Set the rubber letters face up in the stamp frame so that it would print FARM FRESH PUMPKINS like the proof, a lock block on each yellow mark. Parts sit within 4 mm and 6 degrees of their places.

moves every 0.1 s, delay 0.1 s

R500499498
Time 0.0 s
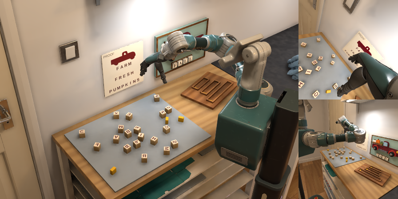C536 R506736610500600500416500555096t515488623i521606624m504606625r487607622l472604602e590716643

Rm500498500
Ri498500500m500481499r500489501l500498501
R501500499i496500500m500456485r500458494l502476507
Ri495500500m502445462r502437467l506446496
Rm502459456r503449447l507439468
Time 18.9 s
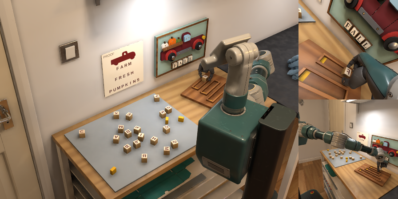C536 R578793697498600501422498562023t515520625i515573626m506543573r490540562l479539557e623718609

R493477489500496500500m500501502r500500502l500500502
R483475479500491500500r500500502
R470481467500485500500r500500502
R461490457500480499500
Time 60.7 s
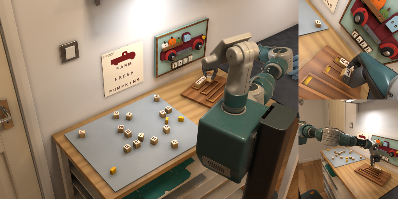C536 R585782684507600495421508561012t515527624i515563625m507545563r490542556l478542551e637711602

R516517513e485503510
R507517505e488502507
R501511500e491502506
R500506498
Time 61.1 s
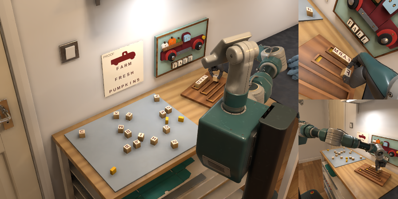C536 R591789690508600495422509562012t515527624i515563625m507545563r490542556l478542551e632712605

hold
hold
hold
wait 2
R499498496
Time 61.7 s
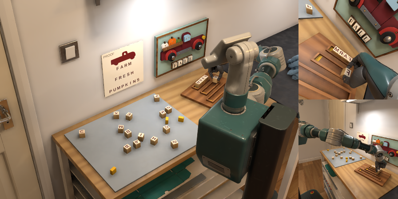C536 R591790690508600496422509562012t515527624i515563625m507545563r490542556l478542551e632712605

hold
hold
hold
R500499498
R500500500
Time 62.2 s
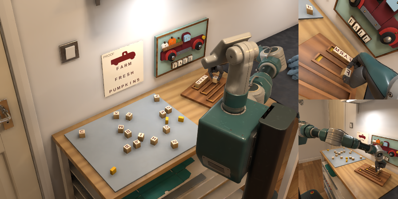C536 R591790689508600496422509562012t515527624i515563625m507545563r490542556l478542551e633712604

R501502501500501499500
R500503502
R500503501500501500500
R499503501
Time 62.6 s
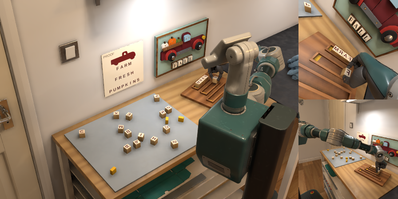C536 R591792691508600495423509563012t515527624i515563625m507545563r490542556l478542551e630712606

R500503499501500502500
R501503497503500504500
R503502497504500505500
R503501497504500504500t501512497i502489497r500501500
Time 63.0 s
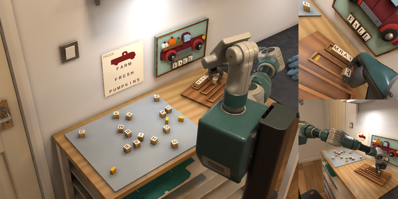C536 R591793691504600498422504563012t515527624i515563625m507545563r490542556l478542551e632713605

R502501498t501506499i501495499
R500500498501500501500t500499500i499500500r500499500
Ri500501500r500499500
Rt500498500i500501500
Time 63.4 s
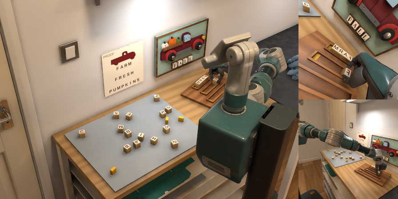C536 R592794691502600501422501563015t515525624i515564625m507545563r490542556l478542551e633713604

Rt500498500i500502500
Rt500496500i500504500
Rt500495500i500506500m500499505r500499504l500498504
R500499498t500497500i500506500m500498507l501497504
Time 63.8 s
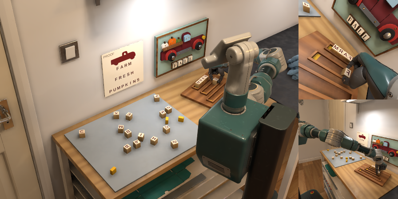C536 R592794691501600501422501563020t515522624i515569625m507545564r490542557l478542551e633713604

Rt500501500i500502500m500498507r500499507l500499504
R500493497t500501500m499500506l500500502
R500484497m499500505r500499504l500500502
R493476490500498500500m500500502r500500502
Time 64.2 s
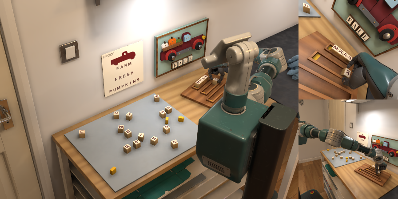C536 R591791691501600501422501563020t515522624i515571625m506543572r490540563l478540556e634712604

R484474479500494500500m500500502r500500502l500500502
R472480465500490500500i499500500r500500502
R462489455500486500500l500500502
R456496449499484500500l501499502
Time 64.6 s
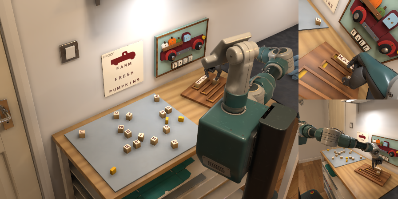C536 R580783678501600501414500552021t515522624i515571625m506543574r490540566l478540558e641710599

R454499447499483500500l501499502
R454499447499483501500
R455499447499483501500
R455499447500483500500
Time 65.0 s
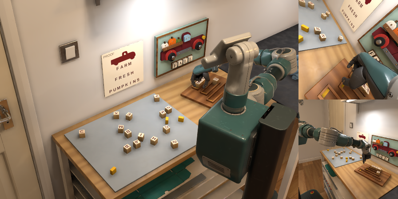C536 R561783656501600501404501529021t515522624i515571625m506543574r490540566l479539559e642710598

R455499447500484500500
R455500447499484500500
R455499447499483501500
R455499447500483501500e477502514
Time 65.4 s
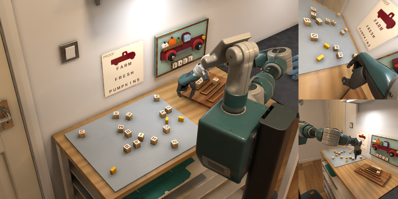C536 R541783634501600501400501504021t515522624i515571625m506543574r490540566l479539560e636711602

R455499448500483500500
R455499447499483500500
R455500447499484500500e463502517
R455500448500484501500e458500516
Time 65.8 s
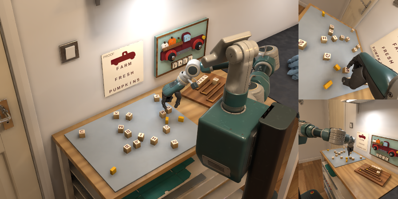C536 R522783612501600500402501480021t515522624i515571625m506543574r490540566l479539560e623712609

R454498448500483501500e452499515
R455499446500483500500
R455499447500484500500
R456500447499484500500
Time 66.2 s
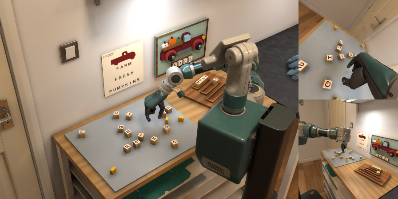C536 R502783591500600501410501456021t515522624i515571625m506543574r490540566l479539560e600712615

R456500447499483500500
R458499450500484501500e442504496
R462500455500486501500e446504492
R469502463500489501500e457506491
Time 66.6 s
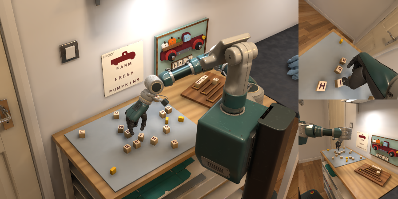C536 R484783570500600500423500437021t515522624i515571625m506543574r490540566l479539560e575714614

R476506470500491500500e464509490
R485509481500494500500e478508493
R493510490
R499508497
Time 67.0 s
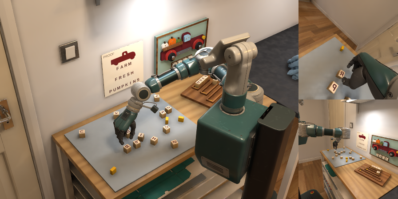C536 R476787562501600500429501430021t515522624i515571625m506543574r490540566l479539560e564717611

R500503499500500501500
R500500499
hold
hold
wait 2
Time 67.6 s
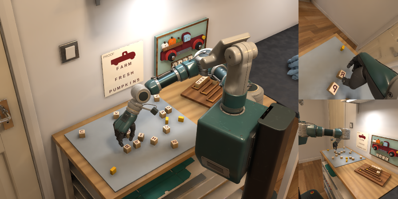C536 R476788562500600500429500430021t515522624i515571625m506543574r490540566l479539560e564718611

R501500500
hold
R501500499
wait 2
R500506499
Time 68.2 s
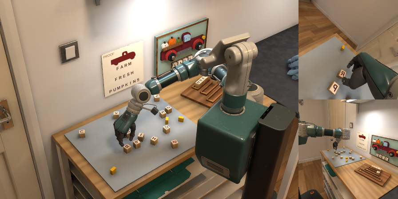C536 R476788562500600500429500430021t515522624i515571625m506543574r490540566l479539560e565718611

R499512499
R499515499
R499515500t500502500i500497500
R500513499t500504500i500495500
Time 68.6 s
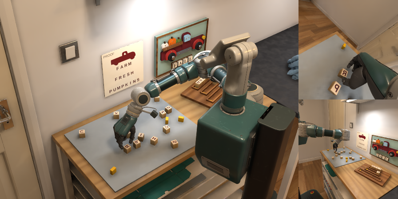C536 R476794562500600500429500430020t515522624i515571625m506543574r490540566l479539560e564721611

R501509499i500495500
Rt500504500i500495500
Rt500503500i501495500
R500500498t500503500i501494500
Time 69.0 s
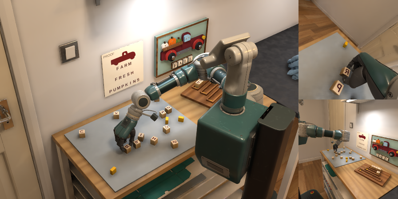C536 R476796562500600500429500430013t515526624i515566626m506543574r490540566l479539560e564723610

Rt500501500i500497499
Rt500506499i500493498m500500499r500500499l500500499
Rt501512497i502489496m500500497r500500497l501500497
R500498499t501515496i502487496
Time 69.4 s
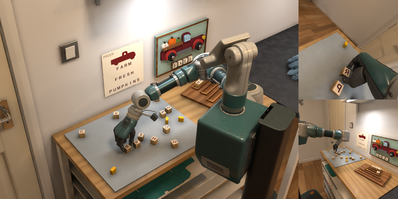C536 R476796562500600500429500430012t515527624i515563625m506543573r490540565l479539558e564723610

R500491499t501515496i502486496m500500497r500500497l501501497
R501481499500501500500m500500497r500500497l500500497e501489502
R503473501m500500497e505484504
R507470507500503500500m500500497r500500497l500500498e512483506
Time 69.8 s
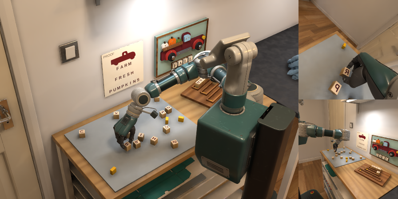C536 R476789563500600500428500430011t515527624i515563625m506544569r491540561l479539555e565719611

R520474522501508500500e530485510
R535480538501513499500m500500497r500500497l500501498e551485513
R544489548500516499500e562489511
R546495550500517499500m500500497r499501498l500501498e563493506
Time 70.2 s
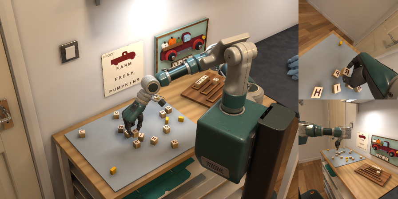C536 R489781577500600500418501443011t515527624i515563625m506544566r491540558l479540552e584712615

R546499550501517499500e560497500
R546499550501517498500e559496496
R547500550501518498500m500501498r500501499l500501499
R546501550501518498500
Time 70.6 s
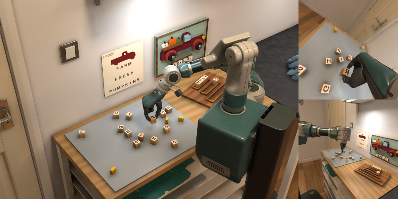C536 R509781599502600501406502467011t515527624i515563625m506544564r490541557l478541551e610711614

R546500551501517499500
R546499551501517499500t502514496r500502499
R547499551501517498500
R547499550501517498500
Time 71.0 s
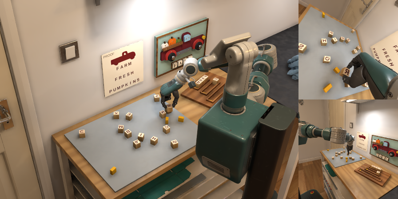C536 R530781621504600501400504492011t516528624i515563625m506545563r490543556l478542551e629711607

R546499551500518499500
R546500551500518499500
R546499551501517498500
R546499550501517498500
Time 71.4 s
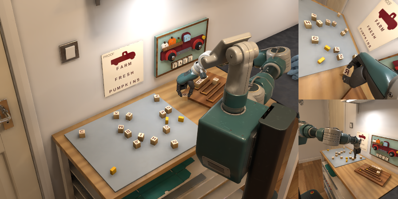C536 R550781644506600500402506518011t516528624i515563625m506545563r490543556l478542551e639710601

R546499550500518499500
R546499551500518499500
R546499550500517498500
R545500550501517498500
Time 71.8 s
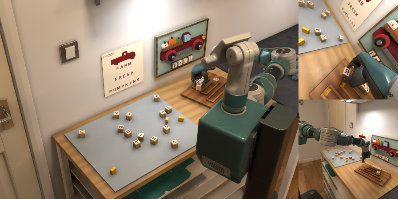C536 R570781666507600497410508542011t516528624i515563625m506545563r490543556l478542551e641710599

R542501546501516499500
R537504540500514499500
R527511529500510499500
R516518517501506499500
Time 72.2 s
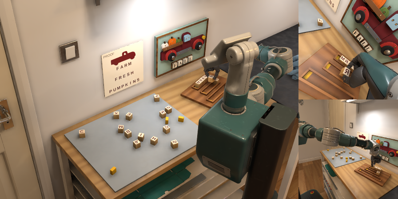C536 R586784683507600495420509560011t516528624i515563625m506545563r490543556l478542551e637711602

R508518507501503499500
R502513501
R500506498
hold
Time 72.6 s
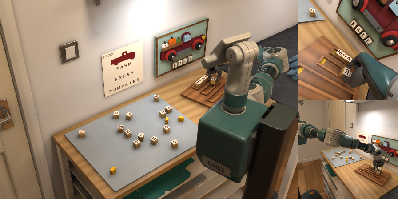C536 R588790686508600495422509562011t516528624i515563625m506545563r490543556l478542551e635712603

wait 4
R499498498
hold
hold
hold
R500500498
R500502500500499501500
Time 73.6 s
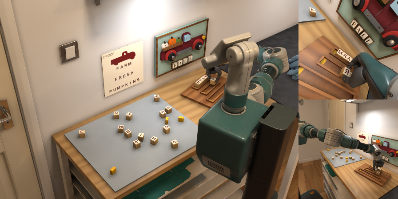C536 R588790685508600495422509562011t516528624i515563625m506545563r490543556l478542551e635712603

R501503501500499502500t500514497
R500503501500499502500
R500503501
R500504499502500502500
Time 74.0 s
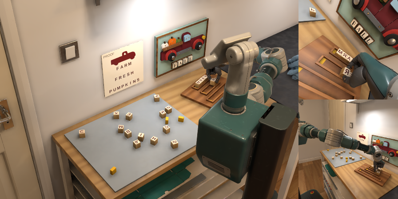C536 R588792687506600495421508561012t515528624i515563625m506545563r490543556l478542551e633713604

R502503498504500504500
R502502497504500505500
R502501498503500504500t501513496i502488496
R501501498502500503500t501506499i501494499
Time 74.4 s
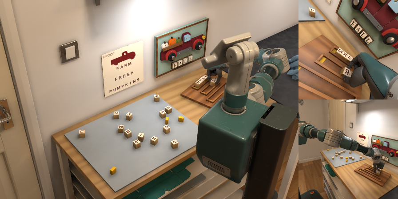C536 R588793687500600500421500561012t515527624i515563625m506545563r490543556l478542551e635713603

R501500498t500499500i500501500
Rt500499500
R500499498t500498500i500501500
Rt500498500i500502500
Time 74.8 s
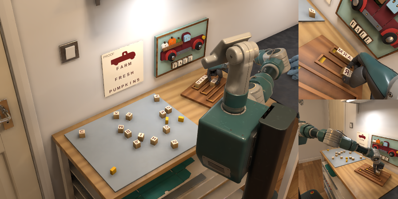C536 R588794687499600501421499561015t515525625i515565626m506545563r490543556l478542551e636713603

Rt500496500i500504500
Rt500494500i500507500m500499505r500498504l500499504
Rt500496500m500498507r500499504l500499503
Rm500499509r500498507l501498506
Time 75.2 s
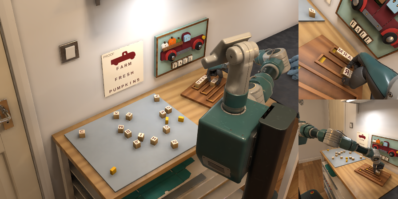C536 R589794687499600501421499561022t515520625i515571626m506543567r490542559l478541553e636713603

Rm500500506r500500504l500499503
R500492498t500501500m500501504r500500503
R500483498r500500502l500500502
R491477492500504500500m500500502r500500502
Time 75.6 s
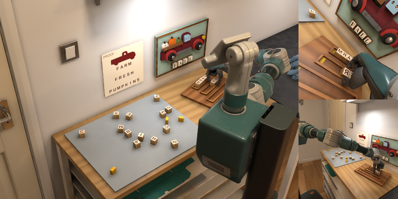C536 R589791687499600501421499561023t515521624i515573626m507543573r490541563l478539557e637712602

R476476483500509500500
R468481479500511499500r500500502l501500502
R468489479501511500500r500499501
R471496481500511500500r500499501
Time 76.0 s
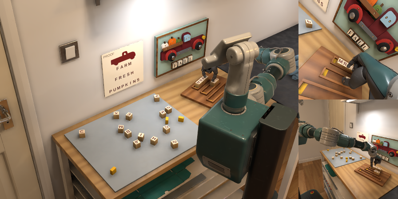C536 R577784680499600501430499572022t515521624i515573626m507543574r490541566l479539559e641710599

R471498481500512500500
R465499476500514500500
R457500471500516500500
R450499468500518500500
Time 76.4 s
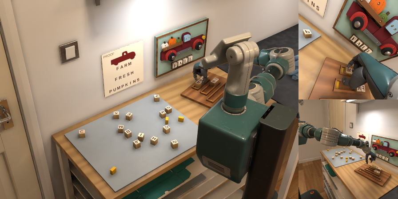C536 R562783670500600501445499584022t515521624i515573626m507543574r490540566l479539560e639710601

R446499466500520500500
R443499464501522500500
R442499462500522500500e451510522
R441499462500522501500e442509521
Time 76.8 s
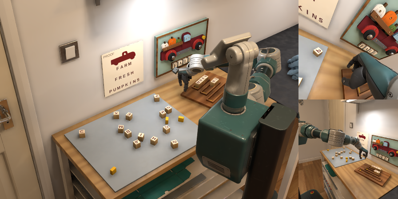C536 R538784655500600500473500596022t515521624i515573626m507543574r490540566l479539560e623715609

R441498463500522500500
R442500462500522500500
R443500462500522500500
R443499462500522500500e424513499
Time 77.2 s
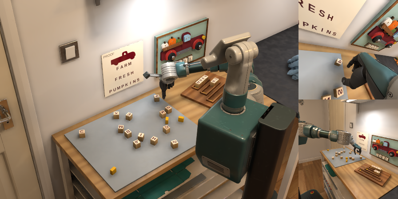C536 R513783640500600500505500600022t515521624i515573626m507543574r490540566l479539560e594720615

R442499462500522500500e423509492
R443499462500521500500e424510484
R447500464500519500500e430510478
R454501468500517500500e440507475
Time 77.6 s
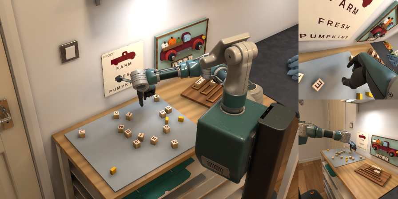C536 R488783625500600500535500594022t515521624i515573626m507543574r490540566l479539560e562724609

R463503475500513500500
R474507482500510500500
R487511490
R495509495500502501500
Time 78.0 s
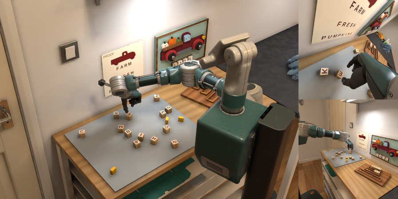C536 R476786618501600500549500587022t515521624i515573626m507543574r490540566l479539560e546727601

R499504498
R500501499
hold
hold
hold
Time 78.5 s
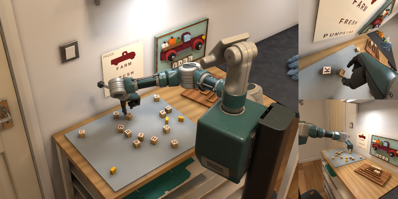C536 R476788618500600500549501587022t515521624i515573626m507543574r490540566l479539560e546728601

hold
R501500499
hold
hold
R501499499
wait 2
R500504500
R500510502
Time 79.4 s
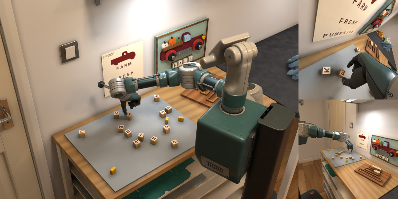C536 R476788618500600500549501587022t515521624i515573626m507543574r490540566l479539560e546728601

R500514501
R500515500t500502500i500497500
R500513499t500505500i500494500
R500510498t500505500i500494500
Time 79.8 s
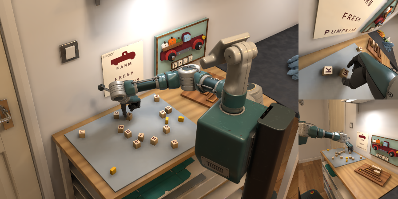C536 R476794619500600499550501587020t515522624i515571626m507543574r490540566l479539560e546731600

Rt500505500i500494500
R500501499t500505500i500494500
Rt500505500i500493500
Rt500503499i500496499
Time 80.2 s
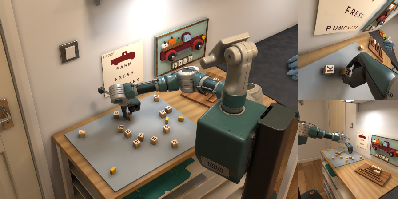C536 R476796619500600500550501587012t515527625i515565626m507543574r490540566l479539560e546732599

Rt501508498i502491497m500500498r500500498l500500498
Rt501513496i502486495m500500497r500500497
R501499498t501515496i502486495l501500497
R501492498t501516495i502485495m500500497r500500497
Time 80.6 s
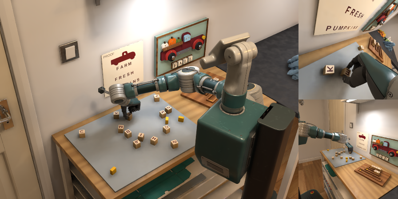C536 R476796619500600500549501587011t515527624i515563625m507543572r490540564l479539557e546732599

R501483499t501516496m500500497r500500497l501500498
R502475500t501515496m500500497r500500497l500500498
R505472502500497499500m500500497r500500497l500500498e506485508
R520474511500488500500e528482521
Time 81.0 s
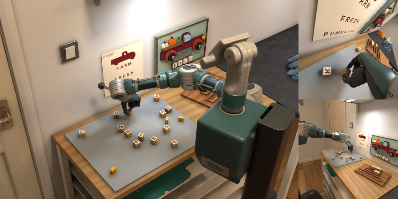C536 R477787619500600500548500588011t515528624i515563625m507543568r490540560l479539555e548728602

R538478521499478500500m500500497r500501497l500501498
R551486529499473500500
R555493531499471500500m500500497l500501498
R555497531498471500500e580487516
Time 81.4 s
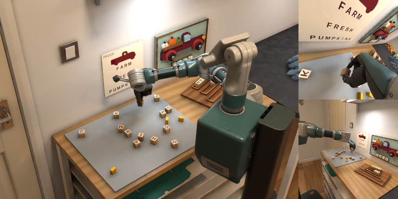C536 R496781631500600499513501599011t515528624i515563625m507544565r491541558l479540553e576722613

R555499530498472499500m500501498r499501499l500501499e579485508
R555499530499473499500
R555499531499475499500
R555499532498477500500m500501499r500501499l500501499
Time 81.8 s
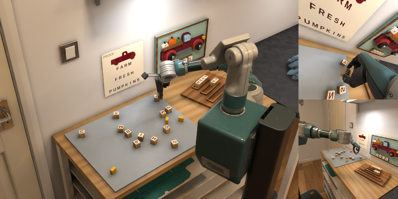C536 R520781644502600497474504596011t515528624i515563625m507544563r490542557l478541552e608717613

R555500531498478500500
R556499531499479499500
R555499531500480499500
R555499531499482499500
